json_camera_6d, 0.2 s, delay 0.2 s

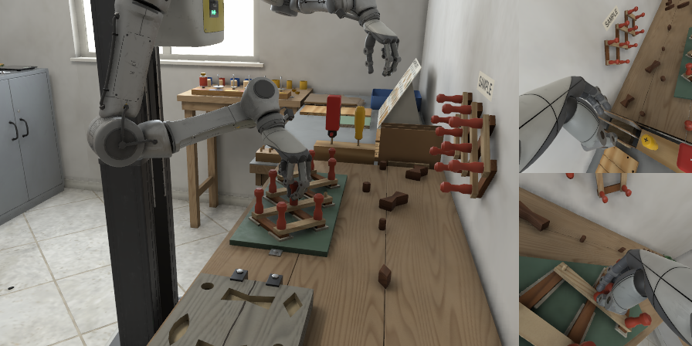R 77 44 1053, 0 97 23, 60 19 -78, 4, tips 17 40 134, 26 59 135, 6 62 134, -12 47 60. L 358 -309 1407, 0 95 33, -60 -26 76, 46, tips 13 -20 134, 26 -82 135, 6 -81 135, -11 -43 71. Camera 1275, 0 -95 -33
{"right": {"position": [0.077, 0.044, 1.053], "rotation": [0.803, -0.137, 0.580, 0.596, 0.191, -0.780], "gripper": 0.004, "thumb": [0.017, 0.040, 0.134], "index": [0.026, 0.059, 0.135], "middle": [0.006, 0.062, 0.134], "ring": [-0.012, 0.047, 0.060]}, "left": {"position": [0.358, -0.309, 1.407], "rotation": [-0.803, 0.194, -0.563, -0.595, -0.261, 0.760], "gripper": 0.046, "thumb": [0.013, -0.020, 0.134], "index": [0.026, -0.082, 0.135], "middle": [0.006, -0.081, 0.135], "ring": [-0.011, -0.043, 0.071]}}

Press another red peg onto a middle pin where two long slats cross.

{"right": {"position": [0.077, 0.055, 1.057], "rotation": [0.801, -0.135, 0.583, 0.598, 0.201, -0.776], "gripper": 0.000, "thumb": [0.018, 0.053, 0.129], "index": [0.024, 0.053, 0.133], "middle": [0.007, 0.056, 0.132], "ring": [-0.012, 0.047, 0.060]}, "left": {"position": [0.359, -0.309, 1.407], "rotation": [-0.803, 0.194, -0.563, -0.595, -0.263, 0.759], "gripper": 0.045, "thumb": [0.013, -0.020, 0.134], "index": [0.026, -0.082, 0.135], "middle": [0.006, -0.081, 0.135], "ring": [-0.011, -0.044, 0.071]}}
